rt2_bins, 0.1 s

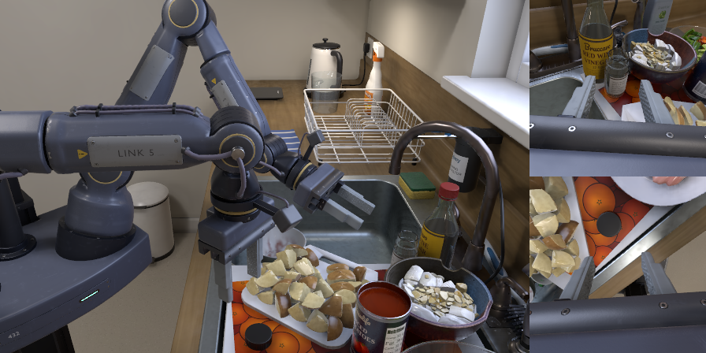R 504 167 310, 0 0 -100, 13 -99 0, 55. L 525 457 302, 92 19 -34, 20 -98 0, 52. Camera 877 -165 735, -62 64 -45, 72 70 0

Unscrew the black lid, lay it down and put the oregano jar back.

1 128 128 128 128 128 128 127 128 128 128 128 128 128 135
